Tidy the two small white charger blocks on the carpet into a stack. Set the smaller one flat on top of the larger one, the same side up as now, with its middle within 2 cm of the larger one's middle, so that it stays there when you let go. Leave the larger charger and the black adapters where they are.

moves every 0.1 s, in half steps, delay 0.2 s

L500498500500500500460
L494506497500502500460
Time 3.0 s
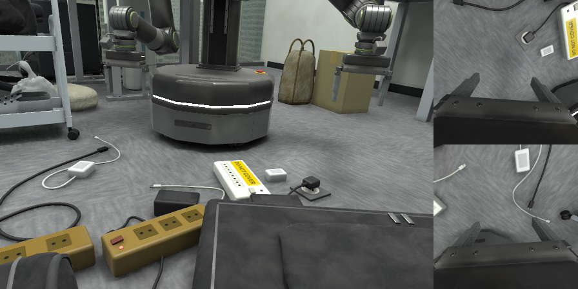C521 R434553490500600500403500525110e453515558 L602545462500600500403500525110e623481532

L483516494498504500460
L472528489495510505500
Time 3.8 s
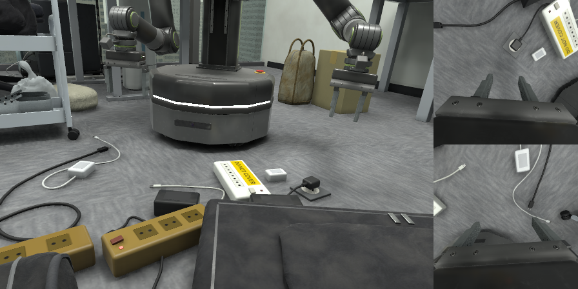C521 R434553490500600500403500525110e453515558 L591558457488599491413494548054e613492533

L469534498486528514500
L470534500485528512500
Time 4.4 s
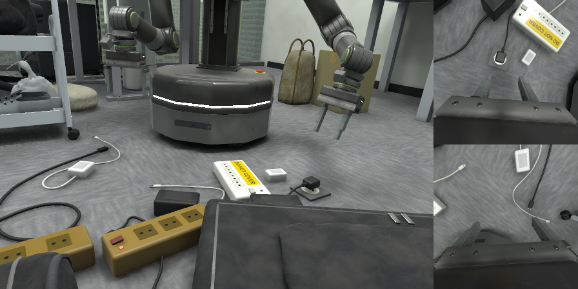C521 R434553490500600500403500525110e453515558 L581570457469594484435492576054e606499536

L471534512485530512500
L472534514488528514500
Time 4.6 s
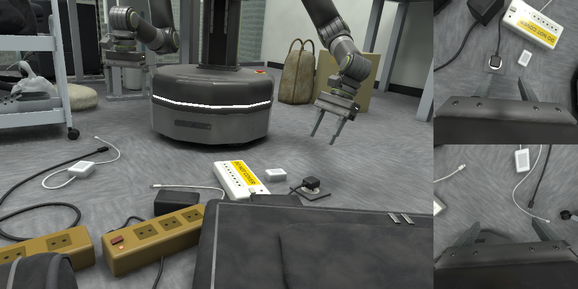C521 R434553490500600500403500525110e453515558 L578574458462591483445493583054e604500536

L474532515488528514500
L473536522487528512500
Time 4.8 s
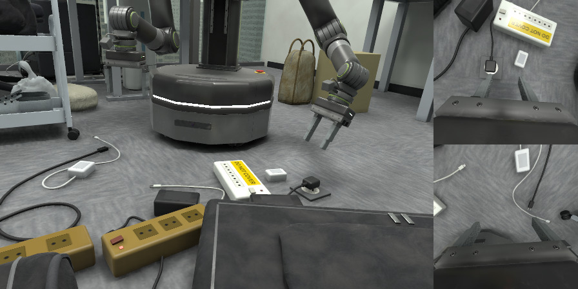C521 R434553490500600500403500525110e453515558 L575578459456588483455494589054e601502536

L471542526487528510500
L473538526491522509500
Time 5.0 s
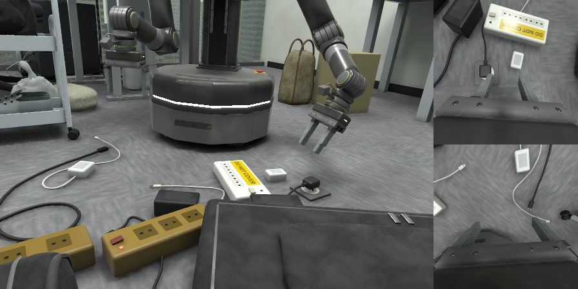C521 R434553490500600500403500525110e453515558 L572583462450585484465497594054e599504536

L481530523495512505500
L488520516
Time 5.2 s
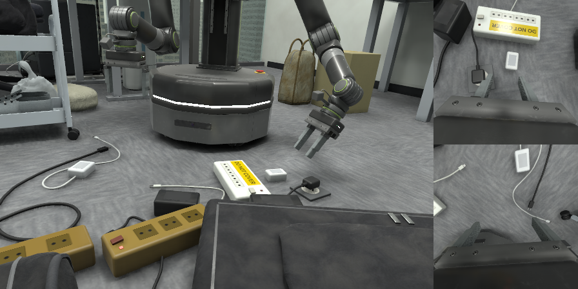C521 R434553490500600500403500525110e453515558 L568587465445582486473499596054e596506536

hold
hold
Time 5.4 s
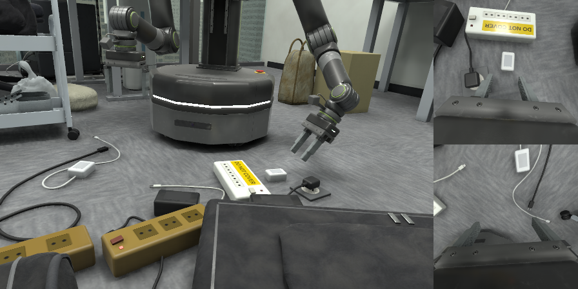C521 R434553490500600500403500525110e453515558 L567590466444582486475500597054e594506536

hold
hold
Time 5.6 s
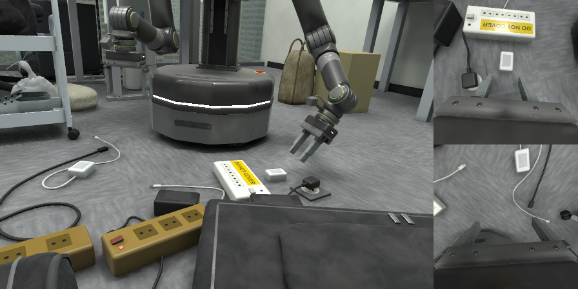C521 R434553490500600500403500525110e453515558 L567590466445582486475500597054e594507536

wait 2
L500496502
hold
L500498500
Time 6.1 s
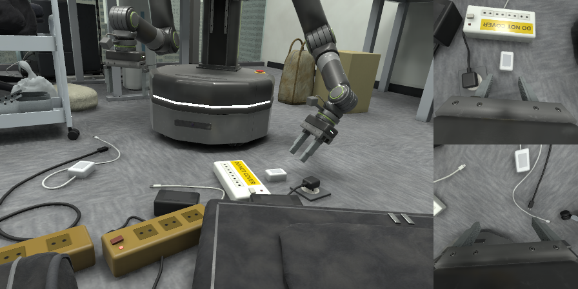C521 R434553490500600500403500525110e453515558 L567590467445582486475500597054e594506537

hold
L498500498
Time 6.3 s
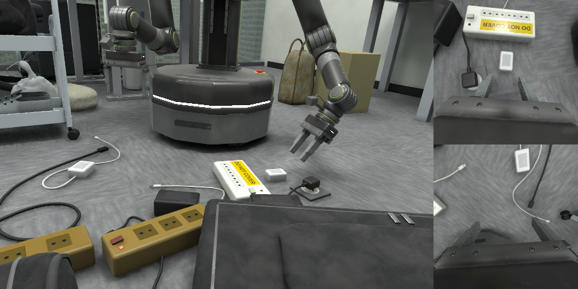C521 R434553490500600500403500525110e453515558 L567590467445582486475500597054e594506537

L490510497
L479524497
L471540494
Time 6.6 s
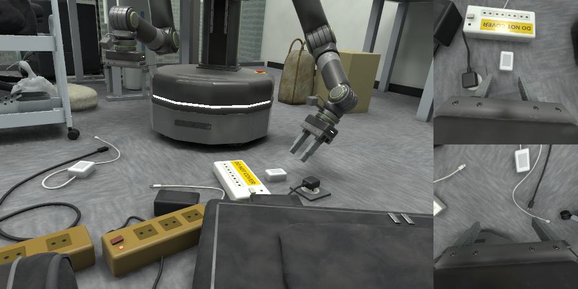C521 R434553490500600500403500525110e453515558 L567590466445582486475500597054e593507536

L464546490
L469542492
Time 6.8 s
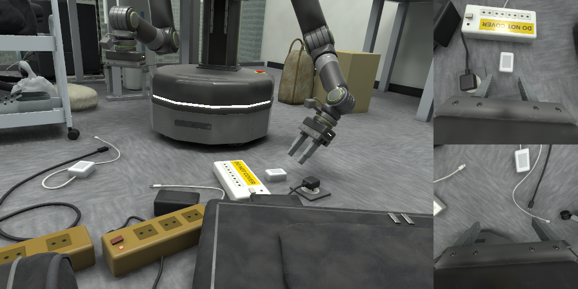C521 R434553490500600500403500525110e453515558 L563595466444582486475500597054e589509533

L475534495
L481526496
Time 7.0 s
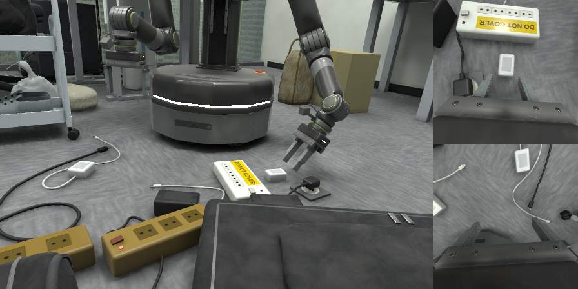C521 R434553490500600500403500525110e453515558 L560599465444582486475500597054e585510530

L485520496
L492510497
